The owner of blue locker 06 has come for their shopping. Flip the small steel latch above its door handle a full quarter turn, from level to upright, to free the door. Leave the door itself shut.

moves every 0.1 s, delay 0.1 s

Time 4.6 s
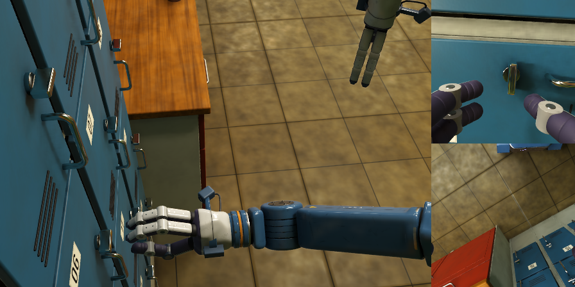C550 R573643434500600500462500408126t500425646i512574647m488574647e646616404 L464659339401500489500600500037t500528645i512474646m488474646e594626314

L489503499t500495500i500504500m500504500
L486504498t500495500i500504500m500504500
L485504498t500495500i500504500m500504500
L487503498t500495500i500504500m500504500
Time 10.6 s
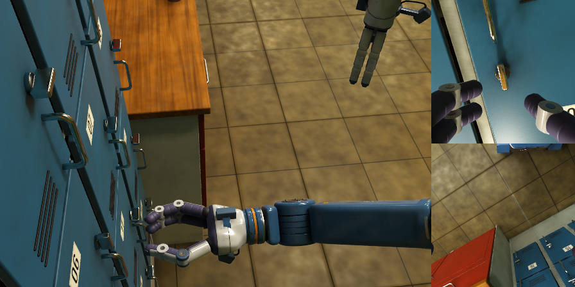C550 R573643434500600500462500408126t500425646i512574647m488574647e646616404 L471662342401500489511475404039t500529646i512473647m488473646e599624317

hold
hold
hold
hold
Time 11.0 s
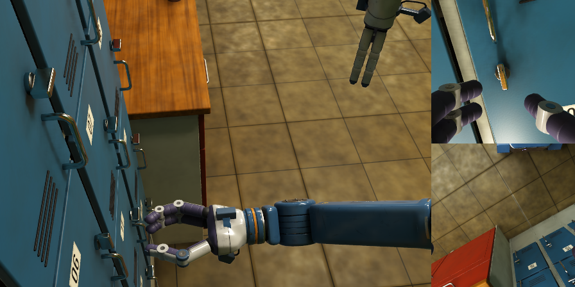C550 R573643434500600500462500408126t500425646i512574647m488574647e646616404 L470662342401500489511475404039t500529646i512473647m488473646e599624317

done
